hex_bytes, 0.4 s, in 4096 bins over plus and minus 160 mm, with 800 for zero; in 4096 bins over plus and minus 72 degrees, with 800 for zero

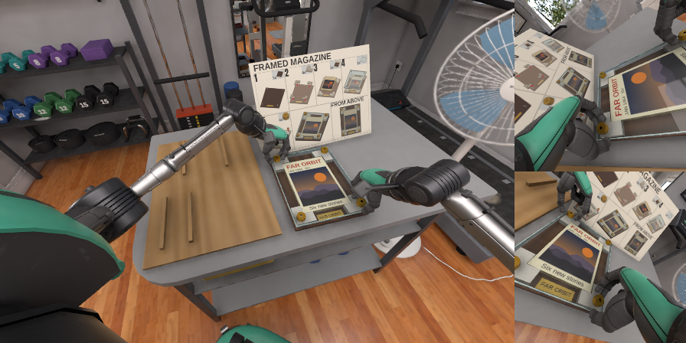R 246 458 313, 1 100 -1, -5 1 100, 31, tips 15 25 124, 24 71 125, 6 70 125, -10 40 64, -21 39 59. L 36 458 491, 0 100 -1, -83 -1 -56, 28, tips 15 -26 124, 24 -69 125, 6 -69 125, -10 -39 63, -22 -40 58. Base. Head 25 40. Camera 1301, -4 73 69, 100 5 0

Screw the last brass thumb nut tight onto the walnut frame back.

7E97FC7F78067F9355D268007E780A7F97E18058027FD8008018038007F88038018077F980780B80A349B498008008008008008008008008008017FA80D80A80C807800800800800800
